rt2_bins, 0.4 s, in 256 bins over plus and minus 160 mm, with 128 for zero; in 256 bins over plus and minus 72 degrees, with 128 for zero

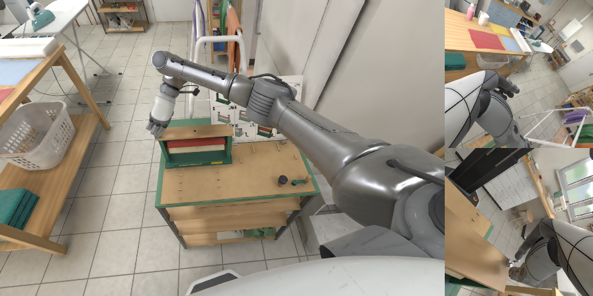R 678 60 214, 18 43 -88, -93 38 0, 8, tips 16 34 134, 16 68 136, 7 47 80, -11 44 71. L 592 242 643, 61 -69 -39, -58 -72 37, 104, tips 9 10 133, 25 -112 135, 6 -113 135, -11 -113 131. Base. Head -17 52. Camera 130 -18 755, 59 -19 -79, -29 -96 0

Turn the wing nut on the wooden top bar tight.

0 127 127 125 111 136 52 237 128 128 128 128 128 128 128 128 128 128 128 128 127 127 128 128 128 128 0 128 128 128 128 128 128 128 128 128 128 128 128 128 128 128 128 128
